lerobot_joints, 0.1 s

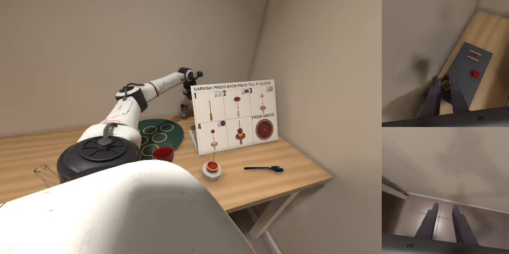R joints 112 63 -82 112 -91 99 58, 478 -312 198, 40 -7 -91, -16 -99 0, 34. L joints 72 80 -61 59 -99 66 1, 508 730 63, 48 21 -86, 40 -92 0, 19. Torso joints 235. Base. Head 63 34. Camera 110 79 422, 38 74 -56, 89 -45 0
{"right_j1.pos": 111.6, "right_j2.pos": 62.9, "right_j3.pos": -82.0, "right_j4.pos": 112.4, "right_j5.pos": -91.1, "right_j6.pos": 99.0, "right_j7.pos": 57.6, "right_grip.pos": 26, "left_j1.pos": 71.9, "left_j2.pos": 80.5, "left_j3.pos": -61.5, "left_j4.pos": 59.2, "left_j5.pos": -98.6, "left_j6.pos": 66.4, "left_j7.pos": 1.2, "left_grip.pos": 15, "t1.pos": 234.9, "forward.pos": 0.0, "left.pos": 0.0, "turn_left.pos": 0.0, "pan.pos": 63.0, "tilt.pos": 34.3}

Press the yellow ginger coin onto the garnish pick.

{"right_j1.pos": 111.6, "right_j2.pos": 62.9, "right_j3.pos": -82.0, "right_j4.pos": 112.4, "right_j5.pos": -91.1, "right_j6.pos": 99.0, "right_j7.pos": 57.6, "right_grip.pos": 26, "left_j1.pos": 78.0, "left_j2.pos": 78.1, "left_j3.pos": -58.8, "left_j4.pos": 60.0, "left_j5.pos": -103.0, "left_j6.pos": 74.3, "left_j7.pos": 1.8, "left_grip.pos": 0, "t1.pos": 234.9, "forward.pos": 0.1, "left.pos": 0.0, "turn_left.pos": 0.0, "pan.pos": 63.0, "tilt.pos": 34.3}
